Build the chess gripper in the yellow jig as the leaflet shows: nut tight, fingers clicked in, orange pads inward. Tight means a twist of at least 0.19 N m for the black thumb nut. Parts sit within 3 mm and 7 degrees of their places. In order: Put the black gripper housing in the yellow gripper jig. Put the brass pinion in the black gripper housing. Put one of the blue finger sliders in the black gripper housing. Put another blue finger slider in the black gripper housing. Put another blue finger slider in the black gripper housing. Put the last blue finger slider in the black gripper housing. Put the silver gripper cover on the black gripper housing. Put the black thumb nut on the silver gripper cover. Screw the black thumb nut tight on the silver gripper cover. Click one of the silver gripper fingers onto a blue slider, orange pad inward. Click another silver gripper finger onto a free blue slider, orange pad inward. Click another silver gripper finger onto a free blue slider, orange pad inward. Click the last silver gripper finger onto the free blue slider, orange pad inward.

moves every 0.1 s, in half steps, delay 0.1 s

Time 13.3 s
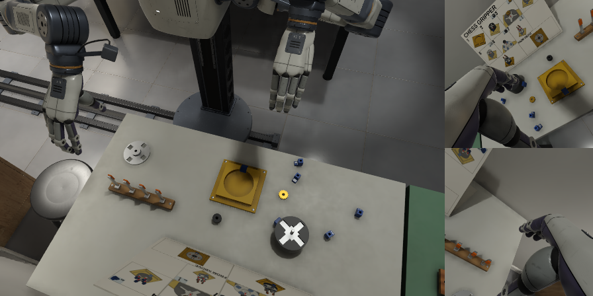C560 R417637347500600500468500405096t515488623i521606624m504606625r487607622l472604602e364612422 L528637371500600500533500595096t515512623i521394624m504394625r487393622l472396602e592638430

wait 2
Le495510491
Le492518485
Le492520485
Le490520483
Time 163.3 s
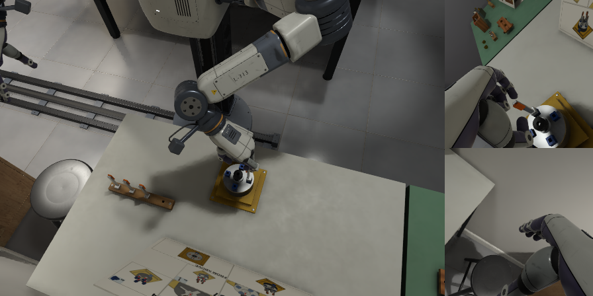C560 R361637385500600500468500405096t515488623i521606624m504606625r487607622l472604602e324620471 L499670336505600496414506550018t517476606i517430608m507457572r490459562l479462557e546599385

L380502491502574502500r500500502e455492487
L378508491504574502500r500500502l500499501e457494487
L378514489504574502500e457504485
L380520489504574502500l500499501e458512483
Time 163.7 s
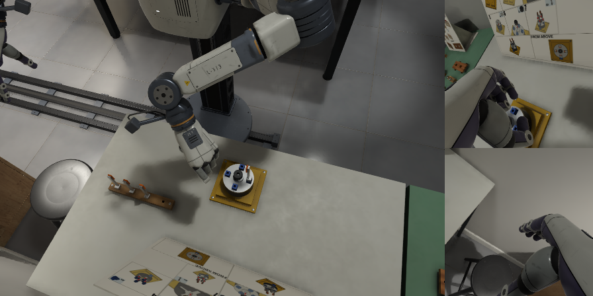C560 R361637385500600500468500405096t515488623i521606624m504606625r487607622l472604602e324620471 L473670333502600497452504588017t517476606i517431608m507457574r490459565l479462558e537597382

L378526489504576502500e456522481
L378530489502574502500e452526481
L386538490502570502500e452530483
L402542491502560502500e453532485
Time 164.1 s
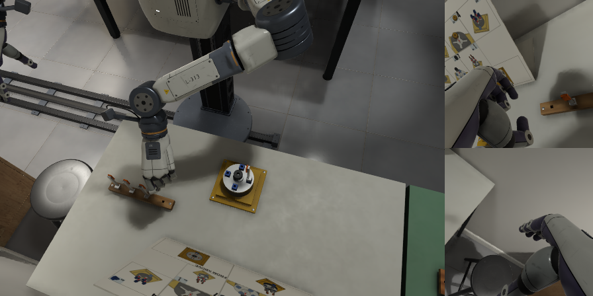C560 R361637385500600500468500405096t515488623i521606624m504606625r487607622l472604602e324620471 L447676331501600499506501600017t517476606i517431608m507457574r490459566l478461559e527601378

L432546493502542502500e465536486
L462542494500524502500
L486526496500510502500
L496510500
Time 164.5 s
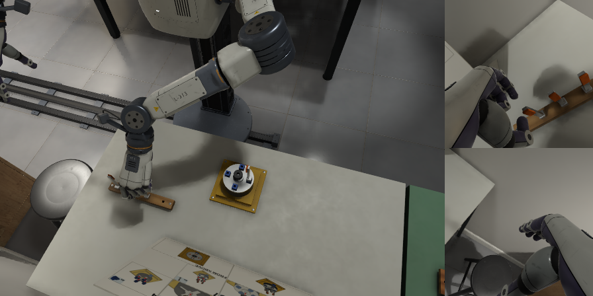C560 R361637385500600500468500405096t515488623i521606624m504606625r487607622l472604602e324620471 L434685330501600500533500595017t517476606i517431608m507457574r490459566l478461559e518608375

hold
L500500500500500500500
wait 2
L502506500t500495500i500505500
L502514500500498500500
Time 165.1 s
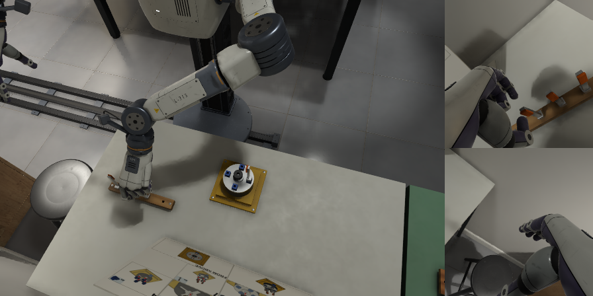C560 R361637385500600500468500405096t515488623i521606624m504606625r487607622l472604602e324620471 L434685330500600500533500594017t517476606i517431608m507457574r490459566l478461559e518609375

L502518500i500505500
L500518498t500498500i501505500
L500516500i501505500
L500512500t500498500i501505500
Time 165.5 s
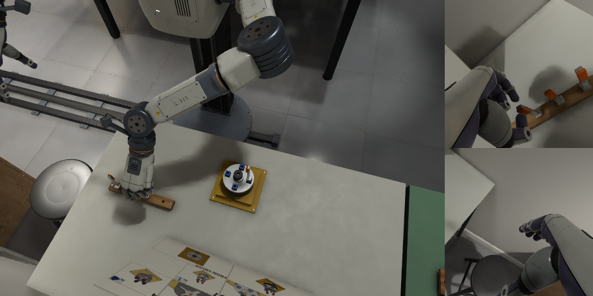C560 R361637385500600500468500405096t515488623i521606624m504606625r487607622l472604602e324620471 L434688330500600500532500595009t517471607i518437608m507457574r490459566l478461559e518610375

Lt500497500i500505500
Lt500496500i500505500
Lt500496500i500505500
Lt500496500i501505500
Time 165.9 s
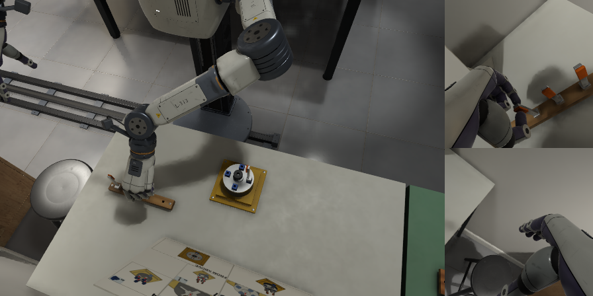C560 R361637385500600500468500405096t515488623i521606624m504606625r487607622l472604602e324620471 L434690330500600500532500595004t517468607i518442608m507457574r490459566l478461559e518611374

Lt500501500i500501500
Lt500499498i500502498m500500499
L500494500t501496497i501504497m500500497r500500497l501499498
L500486500t501494497i501505497
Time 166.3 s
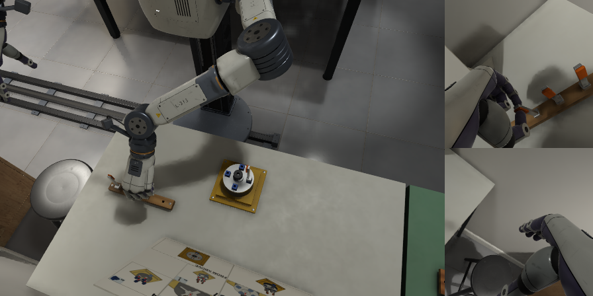C560 R361637385500600500468500405096t515488623i521606624m504606625r487607622l472604602e324620471 L434690330500600500532500595001t517467607i519445608m507457574r490459566l478461559e518611374

L500478500m500500497r500500497l501499497
L500478500t500494497i501507497m500500497r500500497
L500484500m500500497l500500498
Lm500500497r500500497l500500498
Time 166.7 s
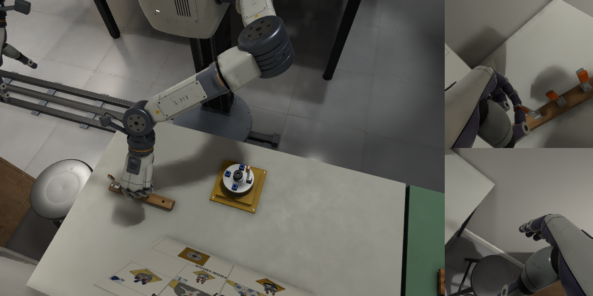C560 R361637385500600500468500405096t515488623i521606624m504606625r487607622l472604602e324620471 L434686330500600500532500595000t518465606i519445608m507457570r490459562l479460556e518610375

Lm500500497l500500498
Lm500500497r500499497l500499498
Ll501501500
Ll501501500
Lr500500499
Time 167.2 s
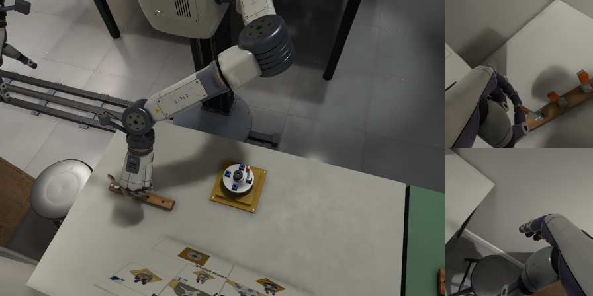C560 R361637385500600500468500405096t515488623i521606624m504606625r487607622l472604602e324620471 L434685330500600500532500595000t517465606i519446608m507456565r490459558l479460553e519609375

Ll501501500
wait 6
L512482501e511482505
L528466501498500500500
L554454500
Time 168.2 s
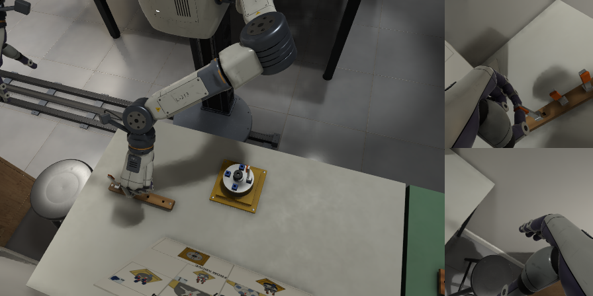C560 R361637385500600500468500405096t515488623i521606624m504606625r487607622l472604602e324620472 L435684330500600500532500595000t517465606i519446608m507457565r490459558l479461553e519608375

L576454502498500502500
L590458502498500502500e592480526
L599462501498500502500e595484532
L600468501498500500500e598490539
